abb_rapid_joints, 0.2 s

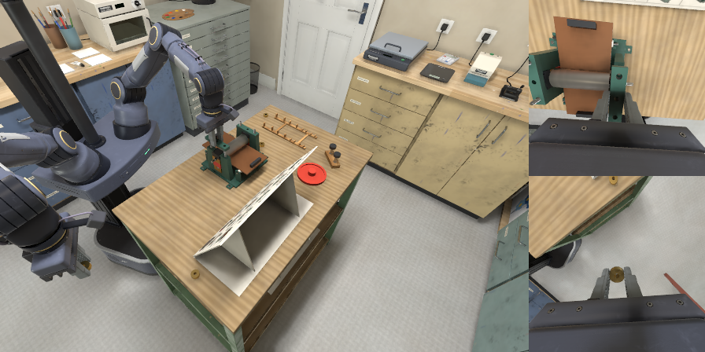R joints 44 35 47 47 -46 101 -56, 498 -506 232, 0 0 -100, 65 -76 0, 23. L joints -17 49 19 58 -31 87 14, 559 24 176, 0 0 -100, -37 -93 0, 23. Torso joints 482. Base. Camera 914 -609 777, -18 65 -74, 95 30 4
T_ROB_R: MoveAbsJ [44.2,35.2,47.0,46.8,-46.0,101.1,-55.9], vmax, fine, tool0;
T_ROB_R: g_MoveTo 23.2;
T_ROB_L: MoveAbsJ [-17.0,48.8,18.7,57.6,-31.1,87.0,14.3], vmax, fine, tool0;
T_ROB_L: g_MoveTo 23.5;
Set_torso [481.7];
Set_base [0.0,0.0,0.0];

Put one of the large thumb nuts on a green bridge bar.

T_ROB_R: g_MoveTo 13.3;
T_ROB_L: MoveAbsJ [-16.7,48.6,18.5,59.4,-31.3,85.1,14.7], vmax, fine, tool0;
T_ROB_L: g_MoveTo 14.3;
Set_base [0.0,-0.1,0.0];
